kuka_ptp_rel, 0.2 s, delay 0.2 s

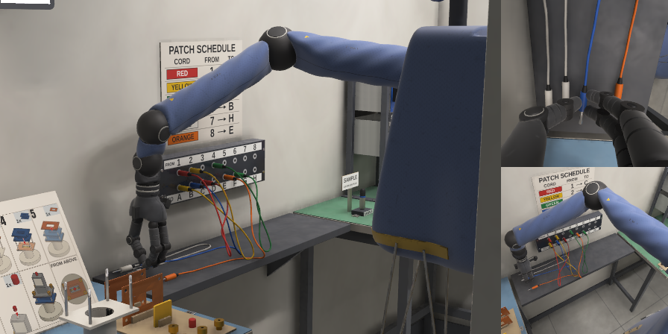R joints 101 -7 -121 77 -59 16 -3, 788 224 864, 2 1 -100, -100 2 -2, 5, tips 0 -16 176, 15 12 177, -15 10 177. Torso joints 723. Base. Camera -636 1636 1481, 60 -78 -18, -79 -61 0

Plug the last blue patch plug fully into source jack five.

PTP_REL {A1 2.86, A2 4.11, A3 1.85, A4 8.10, A5 1.38, A6 -6.64, A7 8.62}
GRIP(0.0)
